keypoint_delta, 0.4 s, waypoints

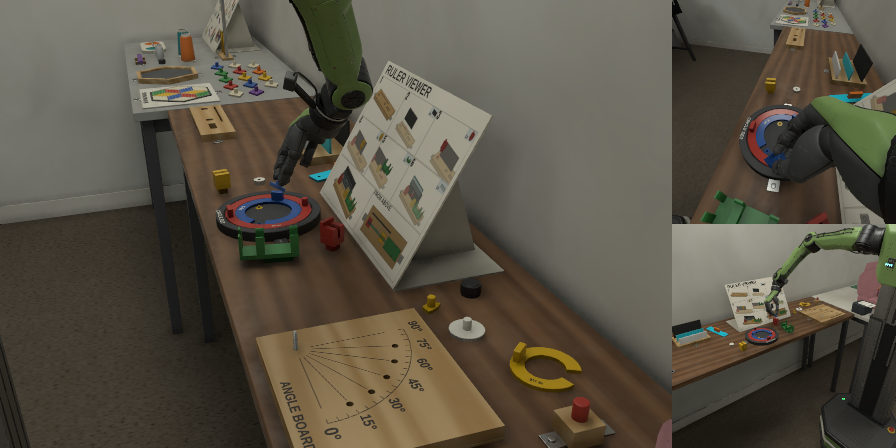R -101 423 1120, -44 88 -17, -15 12 98, 5, tips 15 36 124, 23 56 125, 6 56 126, -10 39 61. Base. Camera 548, -1 42 91, 100 2 0

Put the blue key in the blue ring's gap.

R502500498499501506500500496t500506498i499497499m500496498r500501500 B511500554
